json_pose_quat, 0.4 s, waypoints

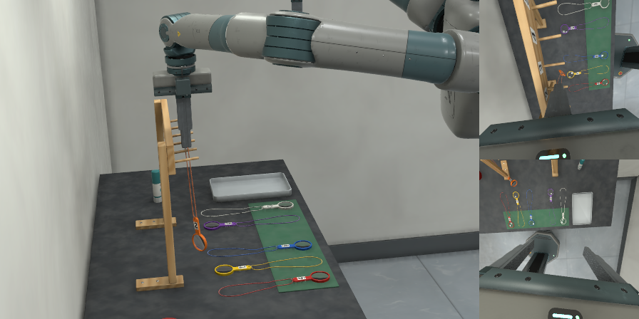R 479 -211 487, 0 0 -100, 0 -100 0, 128. L 734 116 322, 0 0 -100, -98 -20 0, 0. Camera 449 1838 906, 9 -94 -34, -100 -8 -4
{"right": {"position": [0.479, -0.211, 0.487], "rotation": [0.000, -1.000, 0.000, 0.001], "gripper": 0.128}, "left": {"position": [0.734, 0.116, 0.322], "rotation": [0.001, 0.774, -0.633, 0.001], "gripper": 0.000}}

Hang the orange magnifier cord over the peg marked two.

{"left": {"position": [0.736, 0.116, 0.320], "rotation": [-0.001, 0.775, -0.632, 0.000]}}
